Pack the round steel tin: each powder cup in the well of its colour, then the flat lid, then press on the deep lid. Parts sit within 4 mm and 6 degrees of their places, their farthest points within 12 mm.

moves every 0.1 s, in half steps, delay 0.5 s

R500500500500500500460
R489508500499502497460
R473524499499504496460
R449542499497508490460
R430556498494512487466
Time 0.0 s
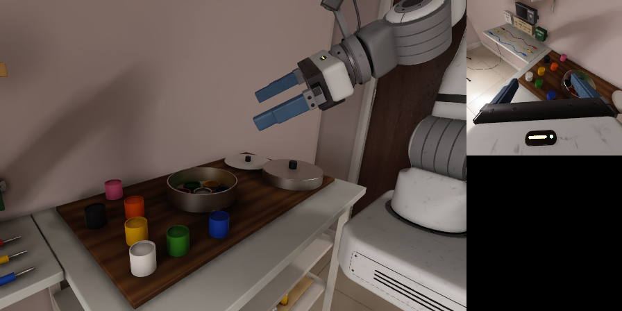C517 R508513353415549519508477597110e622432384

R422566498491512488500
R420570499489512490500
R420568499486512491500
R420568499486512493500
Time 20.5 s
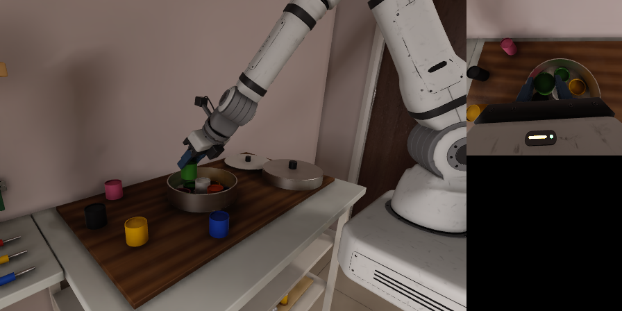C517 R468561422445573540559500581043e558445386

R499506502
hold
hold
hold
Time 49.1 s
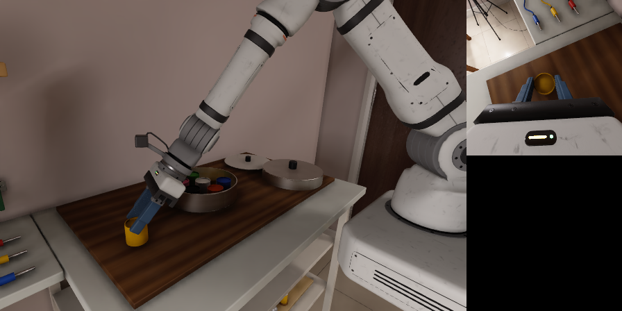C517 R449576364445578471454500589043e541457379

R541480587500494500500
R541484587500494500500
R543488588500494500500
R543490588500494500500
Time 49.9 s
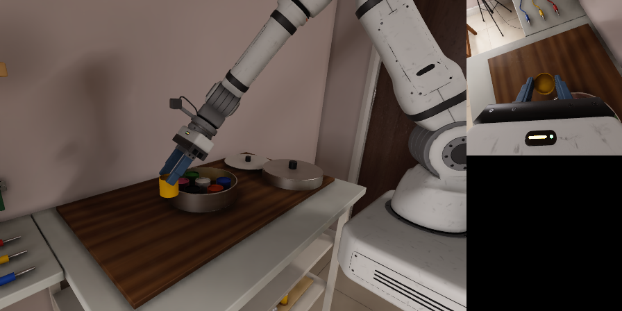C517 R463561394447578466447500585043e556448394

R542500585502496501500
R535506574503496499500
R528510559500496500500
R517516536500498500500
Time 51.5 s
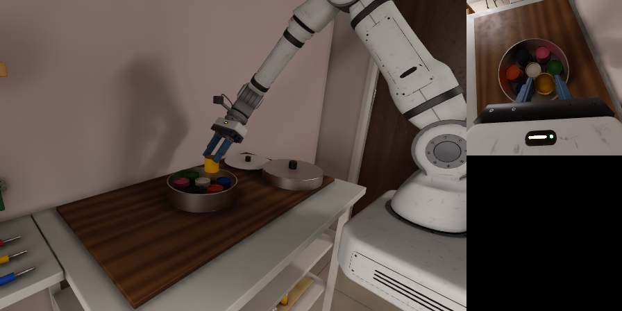C517 R483565434450578462439500579043e562452415

R500516500
R500512500
R500506500
hold
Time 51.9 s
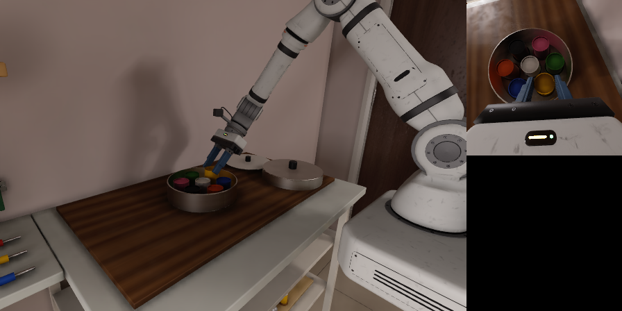C517 R483574434450578462439500579043e558456418

hold
R500500500
hold
hold
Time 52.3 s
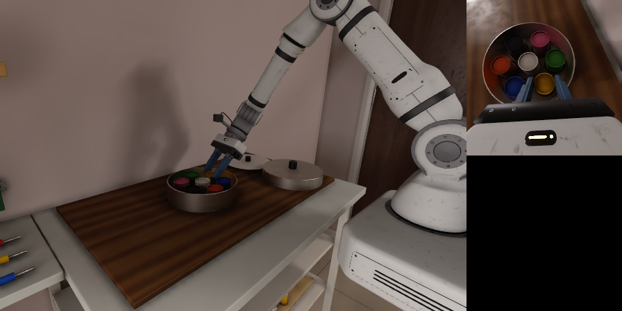C517 R483577434450578461439500579043e556458419

hold
R500500500500500500510
R500500500500500500507
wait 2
R500490500
R500468500
R507454509500502500500
R521464537500508500500
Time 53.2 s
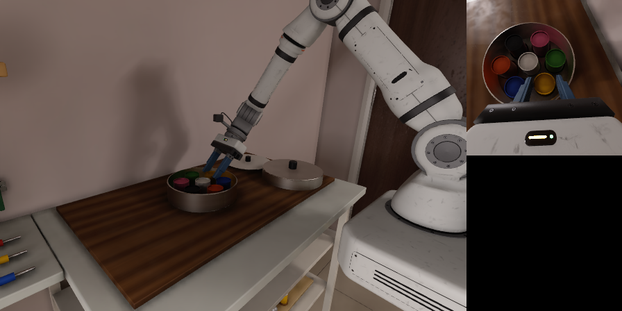C517 R483577434450578461439500579050e556458419

R532480565499514502488
R539492582497520503500
R544498586497524503500
R543502588499526504500
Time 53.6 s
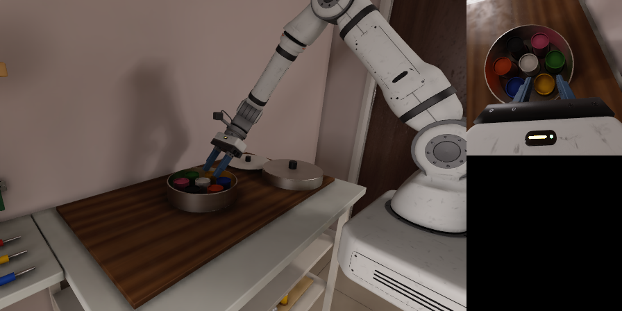C517 R483572435450578462439500579050e559455418

R543502588499528504500
R545504588499530504500
R545506588499530502500
R545506588499528502500
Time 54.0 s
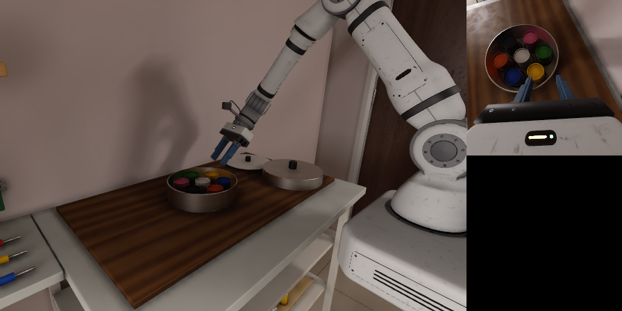C517 R490568449445576467449500586039e566454423

R543506588501528504500
R545508588501528504500
R540508583499524502500
R531510567499516502500
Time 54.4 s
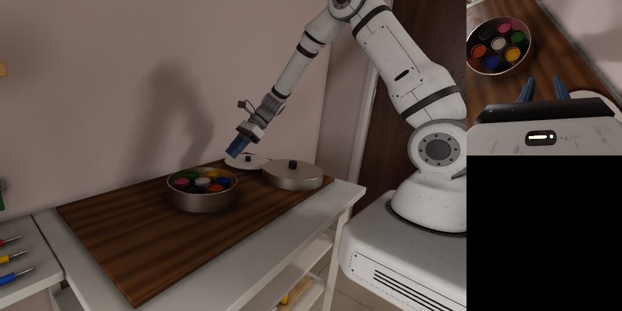C517 R500569468437574479468500595038e573456430

R522512544501510503500
R512512521
R504508506
hold
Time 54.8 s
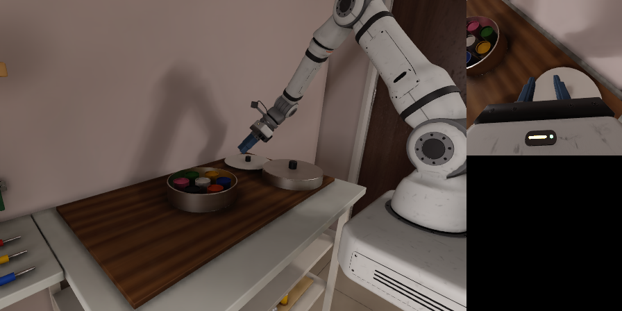C517 R510571487432572492489500599038e578459438

hold
R500500500
hold
R500508500
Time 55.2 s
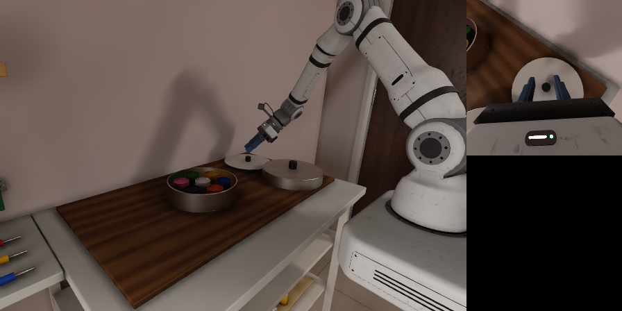C517 R514573496430572496495500600038e580461441

R502526501
R501538503500500500489
R501534503
R502522501
R502510501
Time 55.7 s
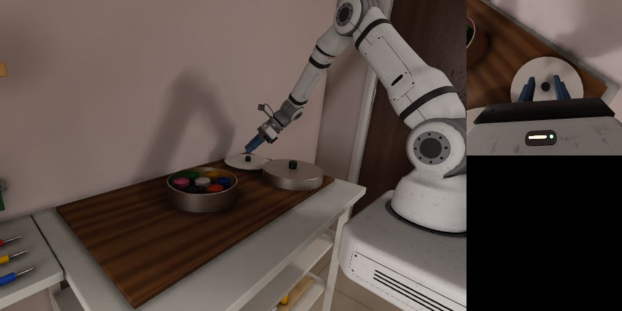C517 R514574496430572496495500600038e580462441

hold
hold
R499498497500500500486
hold
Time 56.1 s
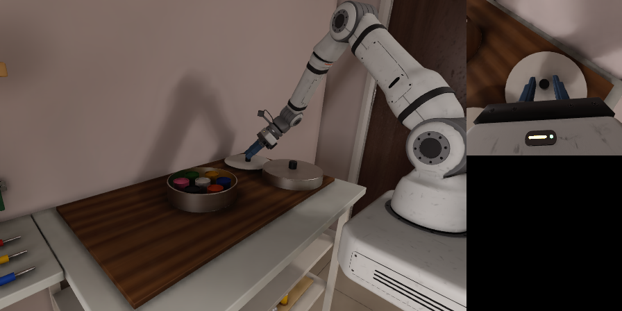C517 R514581496430572496495500600027e578466445

R500500500
hold
hold
hold
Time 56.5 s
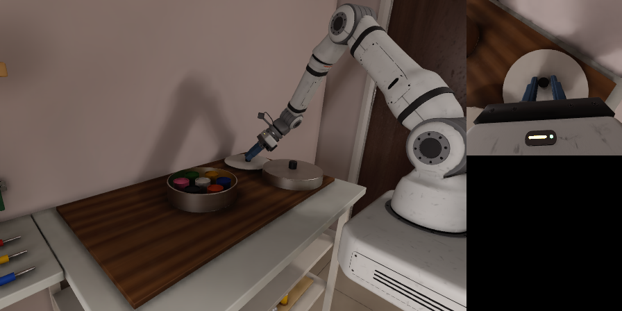C517 R514582496430572496495500600023e578466445

R500490500
R501474498
R498446495500498500500
R496424488500494500500
R486420467500490500500
R475432446500488500500
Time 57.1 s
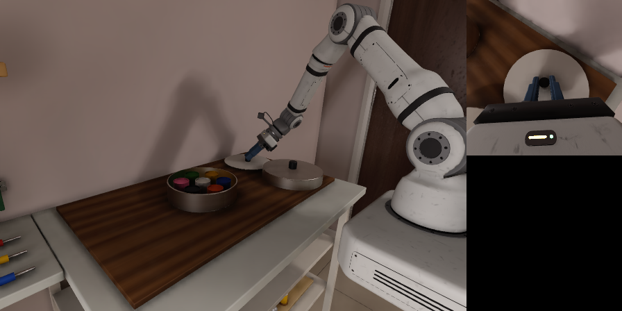C517 R514581496430572496495500600021e578466445

R463462425500486500500
R458490415498486499500
R456506410498486499500
R457508408499486502500
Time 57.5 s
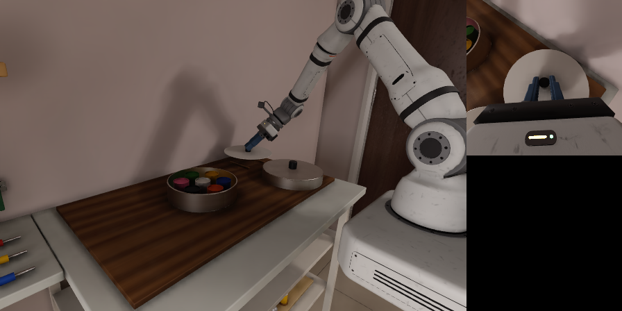C517 R513567493431572494491500600021e581457437

R458508409499486502500
R458508410500486500500
R456510410500486500500
R457508408498486499500
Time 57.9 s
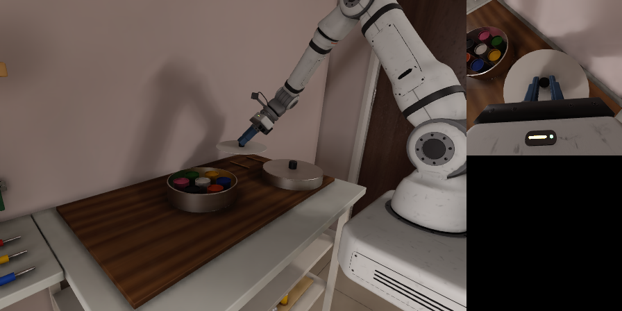C517 R504563475432572487481500598021e577452428

R458508409498486499500
R459508413499488502500
R466508428499492502500
R475506446500494500500
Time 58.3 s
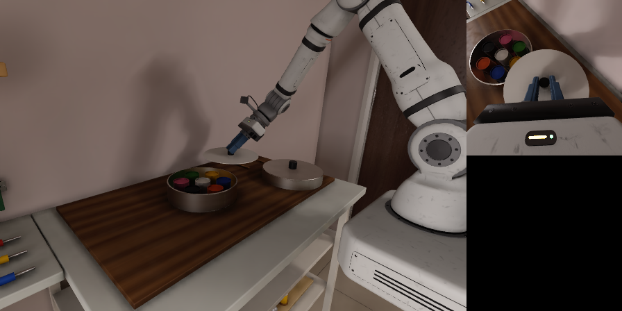C517 R494565455433572480471500596021e571450421

R486506469
R494508487
hold
hold
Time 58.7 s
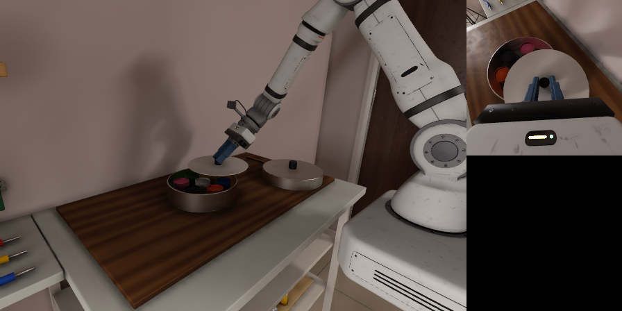C517 R485567437435572474463501593021e565450415

hold
R495500485
R486500469
R478500454
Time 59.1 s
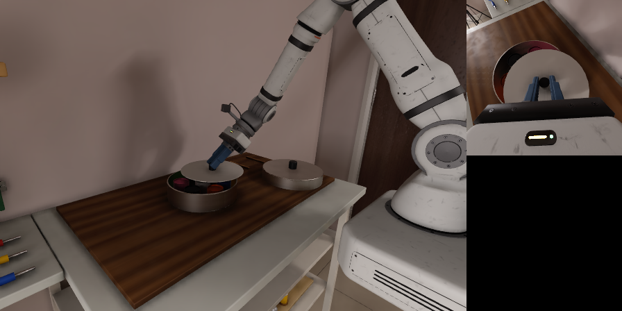C517 R483568433436572473461501592021e563450413

R475502451501500503500
R481506459
R488510474
R496510488
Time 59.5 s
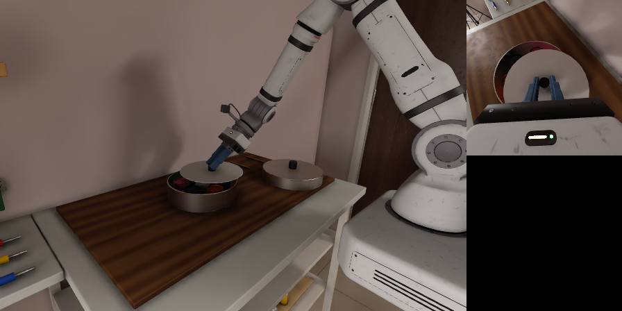C517 R482568429436572473461501592021e562450412

R499510496
R500508500
R500506500500500500514
hold
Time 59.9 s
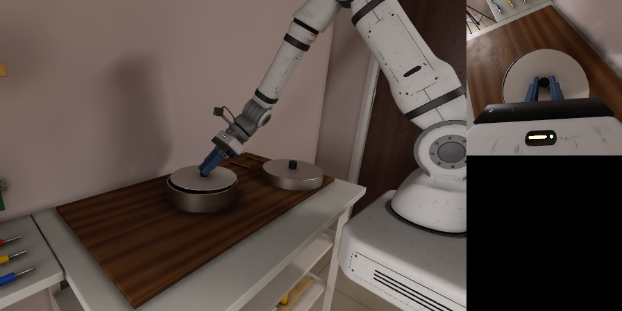C517 R478570421435571473462500592021e559450408

hold
hold
hold
hold
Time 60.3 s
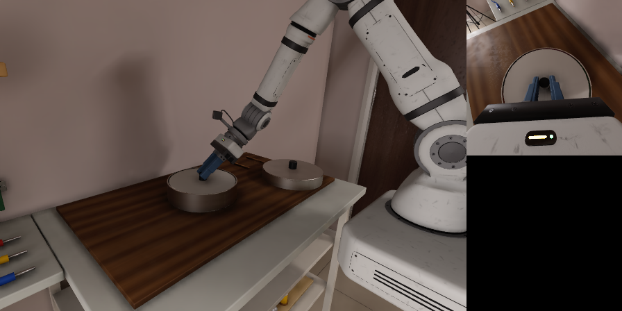C517 R477571420435571473462500592024e558451408

R500474500
R505450504
R533454516500504500500
R561472532501510498509
R579486546501514498500
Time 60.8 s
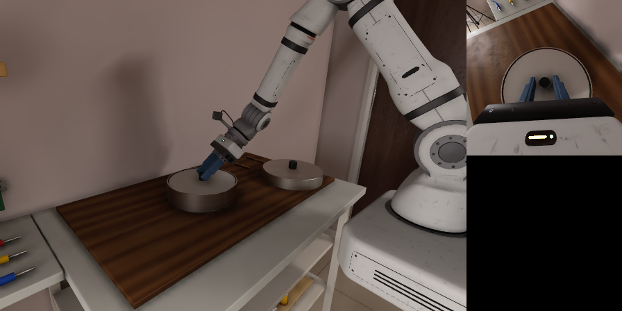C517 R477572420435571473462500592035e558451408

R587492548501516498500
R588496551501518498500
R590496551501520498500
R591498550499522496500
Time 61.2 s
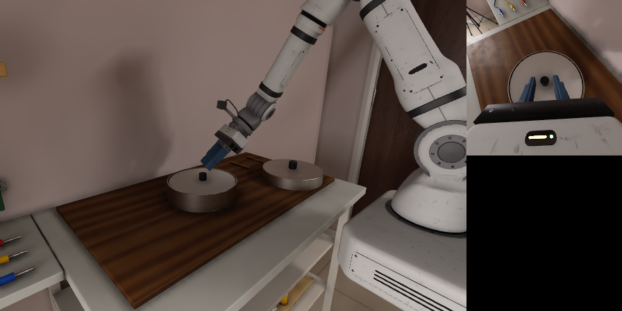C517 R484563424435572476465500594035e567445406

R591500550499522496500
R590502551501522496500
R592502552501522496500
R592500552501520496500
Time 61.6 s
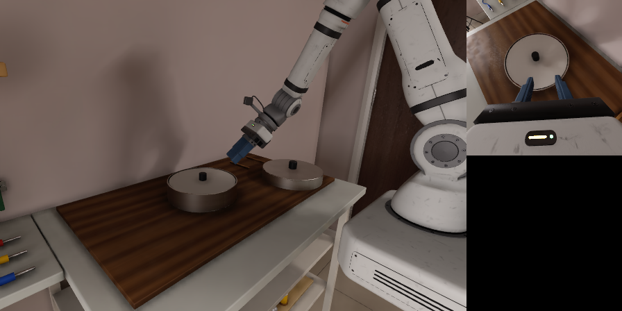C517 R503562435432572485478500598044e578441407

R590502551499520496500
R590504551499520497500
R586504550501518498500
R574506542501514498500
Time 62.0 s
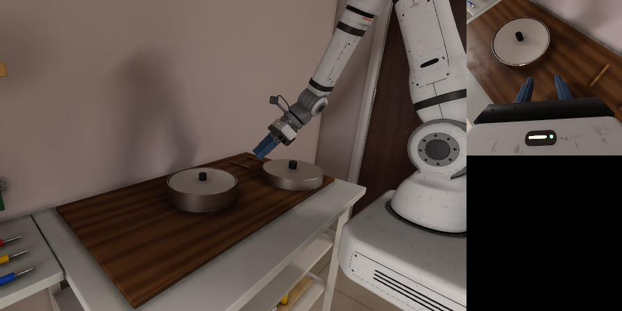C517 R524562446433574496494500600044e589438407

R555510530501510498500
R530512517
R510510508
hold
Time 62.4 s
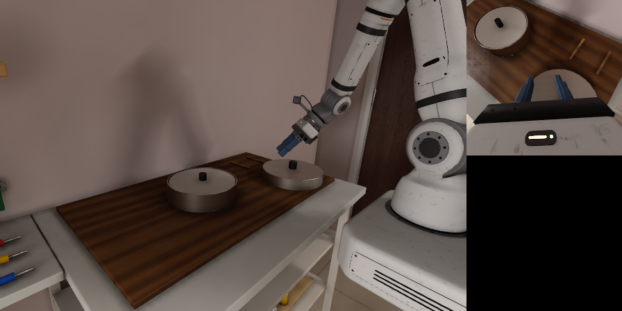C517 R543562457434575505509500600044e597437409

hold
R500500500
hold
R500504500
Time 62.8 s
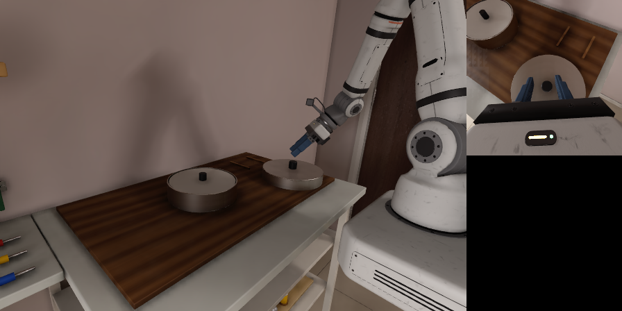C517 R551564461434575508513500599044e600438412

R501528503
R502550505500500500489
R502550505
R502534501
R501516498
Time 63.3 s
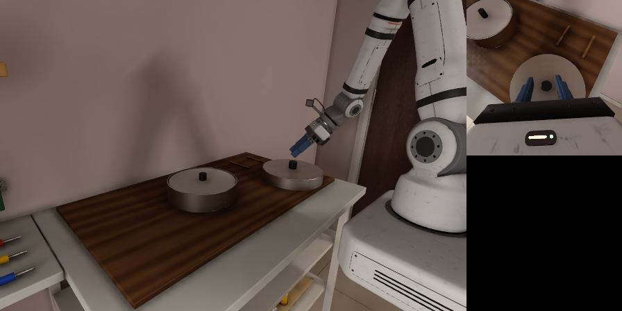C517 R551565461435575509513500599044e600439413

hold
hold
R500500500501500498484
hold
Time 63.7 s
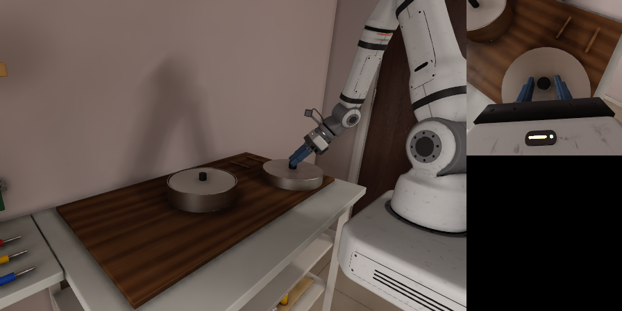C517 R551574462434575508513500599033e598444423

hold
hold
hold
hold
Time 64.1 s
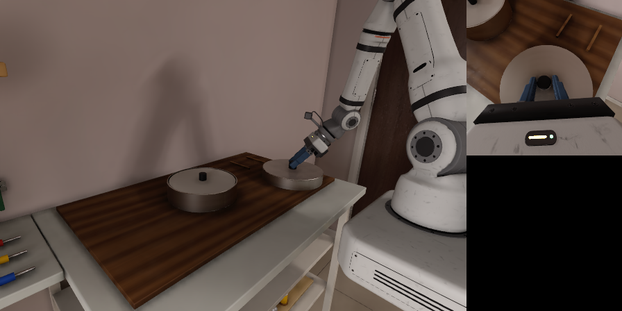C517 R551575462435575509513500599028e597444423

R500488500
R494474498
R468460482500494500500
R441452464499488502500
R419456454499486502500
R412462449499484502500
R408464448500480500500
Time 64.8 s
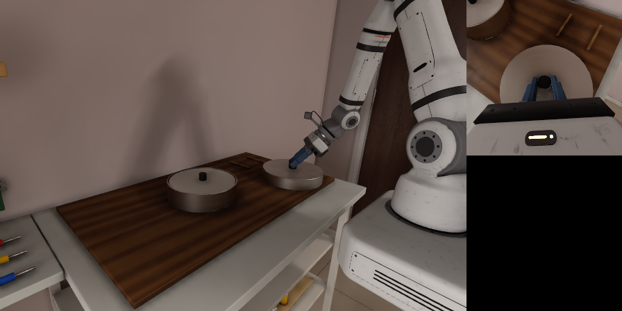C517 R551573462435576509513500599027e598442420

R406466447500480500500
R407468445499480502500
R406470447499482502500
R406472447499482502500
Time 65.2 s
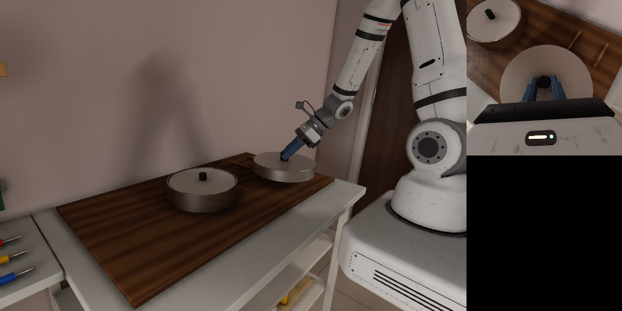C517 R537564454435576503505500600027e593438409

R410476449499482502500
R424486458497488501500
R443496469498492499500
R468502482
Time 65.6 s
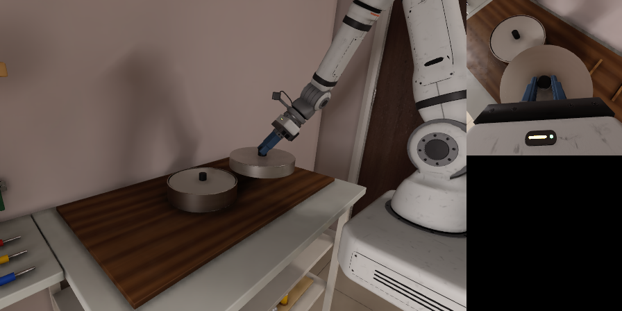C517 R517558442435576493490500599027e587437402

R489506494
R500506500
hold
hold
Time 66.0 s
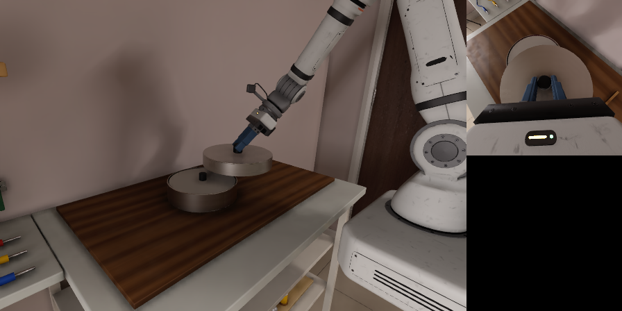C517 R499554432436576486480501598027e580438400

hold
R483498489
R459498477
R442500466501498503500
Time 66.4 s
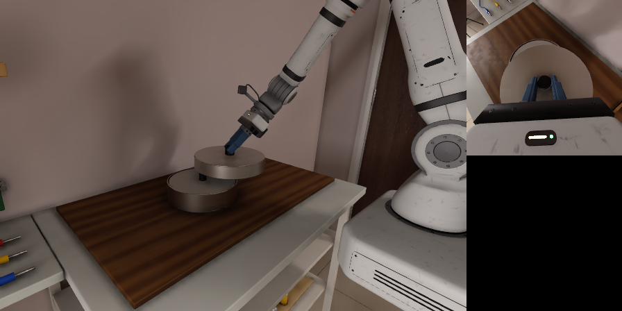C517 R496555431436576485478501598027e579439401

R433502463
R438514465
R451526472
R474532484
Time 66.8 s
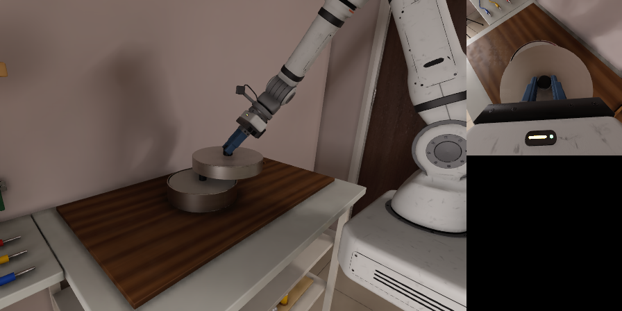C517 R492555428436576485478501598027e577439400

R491530497
R500524500
R502518501
R502508501
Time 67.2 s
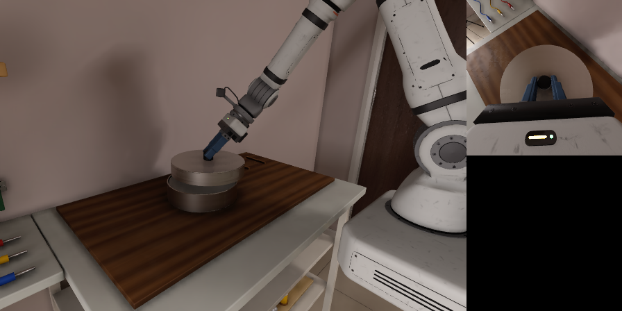C517 R479558421436575485478500597027e568443399

R502502501500502500500
hold
R501502498500500500500
hold
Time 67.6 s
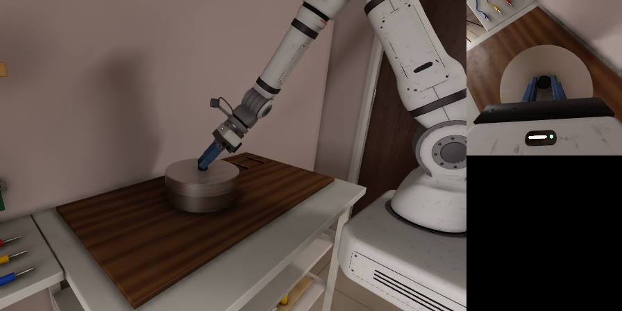C517 R477564421435575485478500597027e564445401

hold
R500508500
R500514500
R500520500
R498524499
R498528499
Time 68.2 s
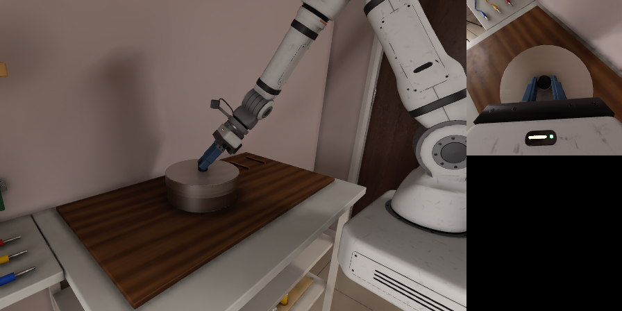C517 R477564421435575486478500598027e564445401

R498526499
hold
hold
R500512500
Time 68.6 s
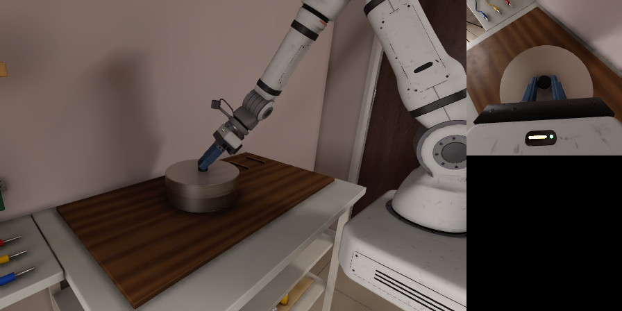C517 R477564421434574486478499598028e563446402

R502504501
R502500501
R502496501
R502494501
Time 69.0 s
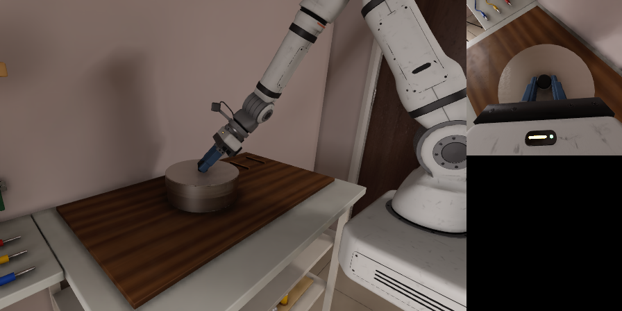C517 R477566421434574486478499598027e562446402

hold
hold
R502498501
hold
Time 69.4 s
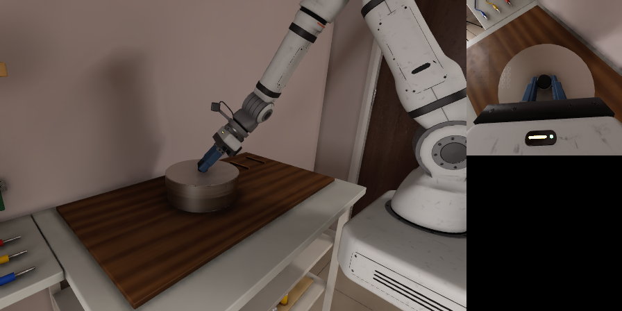C517 R477566421435574486478499598027e563446402

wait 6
R500500500500500500515
hold
hold
hold
hold
hold
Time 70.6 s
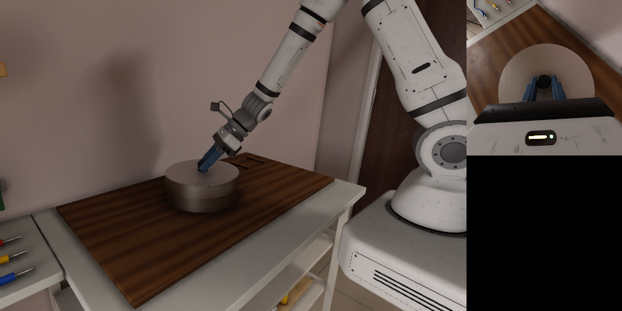C517 R477566421435575486478500598027e563446402

R500494500500500500528
R502474501
R506452500
R518432502
